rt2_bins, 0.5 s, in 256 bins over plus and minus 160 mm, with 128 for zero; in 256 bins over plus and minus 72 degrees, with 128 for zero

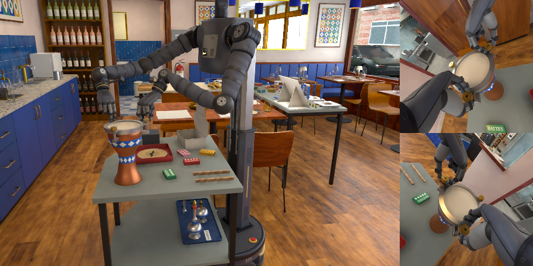R 625 -94 296, 0 0 -100, 5 100 0, 22, tips 15 28 124, 24 64 125, 7 65 125, -10 42 58, -22 41 53. L 494 28 298, 0 0 -100, -99 -12 0, 20, tips 16 -30 124, 23 -64 125, 6 -65 125, -10 -40 64, -21 -39 57. Base. Camera 1029 1343 666, -51 -81 -30, -85 53 0

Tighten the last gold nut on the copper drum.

0 128 128 128 128 128 128 239 129 131 127 128 127 128 128 127 128 128 128 127 128 129 126 128 128 127 128 129 22 243 127 134 131 128 125 129 128 125 130 128 128 125 128 128 126 128 128 128
